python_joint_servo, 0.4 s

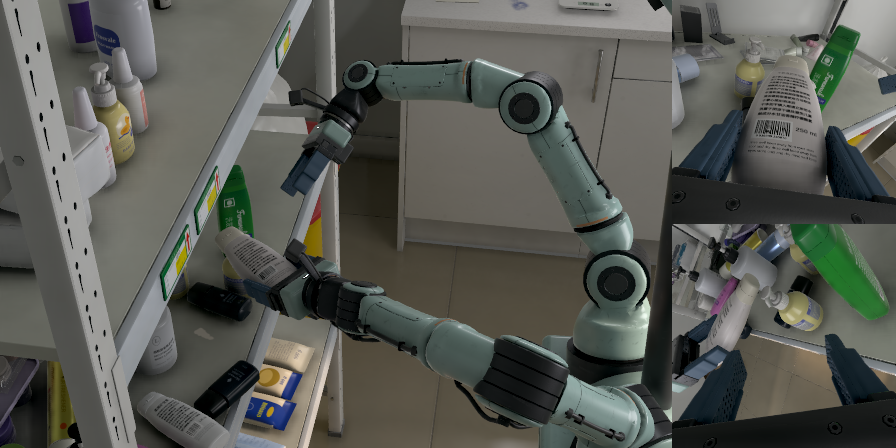R joints 6 22 -8 71 43 68 134, 532 -200 158, 43 72 -54, 43 -69 -58, 75. L joints 32 26 58 110 21 -6 121, 527 7 131, 73 -60 -32, -60 -79 9, 76. Torso joints 335. Camera 201 1121 1112, 15 -78 -61, -98 -18 -2
right.servo_j([0.102, 0.384, -0.139, 1.240, 0.756, 1.188, 2.337])
right.gripper.move(0.075)
left.servo_j([0.564, 0.455, 1.014, 1.913, 0.366, -0.112, 2.109])
left.gripper.move(0.076)
torso.move(0.335)

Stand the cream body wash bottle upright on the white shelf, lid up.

right.servo_j([0.114, 0.383, -0.109, 1.279, 0.855, 1.349, 2.508])
left.servo_j([0.732, 0.780, 1.337, 2.136, 0.050, -0.425, 2.134])
left.gripper.move(0.071)
